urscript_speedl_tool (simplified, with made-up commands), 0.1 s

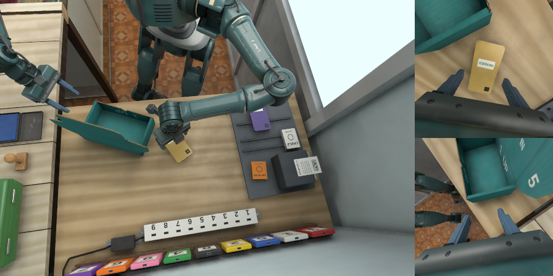R -408 733 363, 46 88 -13, -27 0 -96, 60. L -52 778 250, -1 100 0, 79 1 61, 85. Base. Camera 836, 8 95 31, 100 -9 0

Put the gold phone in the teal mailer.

right: speedl(in_tool([0.000, 0.000, 0.000, 0.00, 0.00, 0.00]), a=5)
right: rq_move(116)
left: speedl(in_tool([-0.004, 0.004, 0.080, 0.00, 0.00, 0.00]), a=5)
left: rq_move(57)
set_base([0.000, 0.000, 0.00])
